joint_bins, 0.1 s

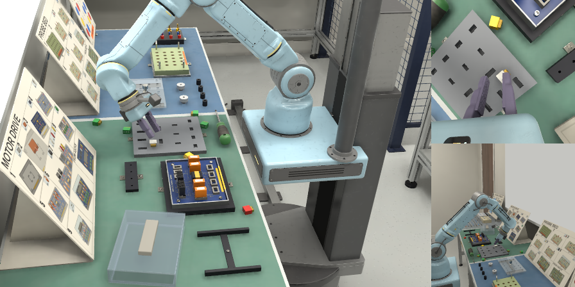R joints -2 41 13 96 -9 83 13, 501 160 53, -48 28 -83, 52 85 -1, 25. Torso joints 420. Base. Camera 562 1447 852, -16 -83 -54, -99 16 4

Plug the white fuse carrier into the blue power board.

134 127 126 134 149 122 137 88 128 128 128 128
